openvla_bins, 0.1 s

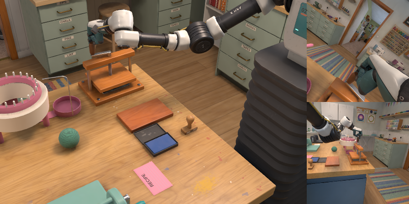R -248 -237 1444, -31 63 71, -63 -70 34, 0, tips 21 44 81, 16 55 126, 6 43 74, -10 40 67, -22 39 60. Camera 946, 2 -79 -62

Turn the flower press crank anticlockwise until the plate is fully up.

142 135 120 128 128 128 0 128 128 128 128 127 128 128 128 128 128 128 128 128 128 128
